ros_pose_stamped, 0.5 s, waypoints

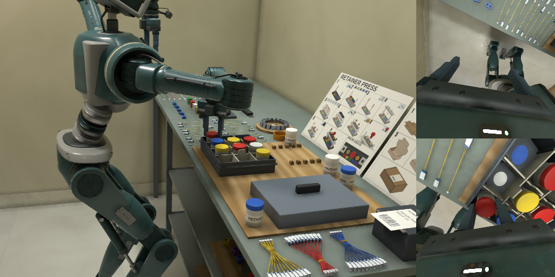R 340 -159 77, 0 0 -100, 66 -76 0, 43. L 240 258 325, 0 0 -100, 0 -100 0, 110. Base. Camera -271 -1431 566, 40 85 -34, 91 -41 4
right_pose: {position: {x: 0.3402, y: -0.1589, z: 0.0773}, orientation: {x: -0.937, y: -0.350, z: 0.000, w: 0.001}}
right_gripper: {position: 0.0434}
left_pose: {position: {x: 0.2398, y: 0.2582, z: 0.3249}, orientation: {x: 1.000, y: 0.000, z: 0.000, w: 0.000}}
left_gripper: {position: 0.1100}
base: {forward: 0.0000, left: 0.0000, turn_left: 0.000}

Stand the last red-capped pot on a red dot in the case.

right_pose: {position: {x: 0.3402, y: -0.1589, z: 0.0722}, orientation: {x: -0.937, y: -0.350, z: 0.000, w: 0.001}}
right_gripper: {position: 0.0544}
left_pose: {position: {x: 0.2397, y: 0.2584, z: 0.3245}, orientation: {x: 1.000, y: 0.000, z: 0.000, w: 0.000}}
base: {forward: 0.0000, left: -0.0001, turn_left: 0.000}
